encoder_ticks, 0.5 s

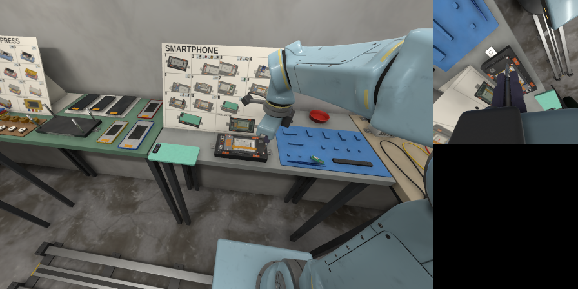R joints -3 -2 13 110 -25 86 104, 388 93 100, 0 -2 -100, -92 39 0, 7. Torso joints 258. Base. Head 8 46. Camera 20 196 427, 69 10 -72, 14 -99 0
2012,2021,2191,3304,1760,3025,3227,7,258,0,0,2048,2140,2571

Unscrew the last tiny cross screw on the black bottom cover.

2002,2024,2183,3315,1768,3009,2904,0,258,0,0,2048,2139,2571
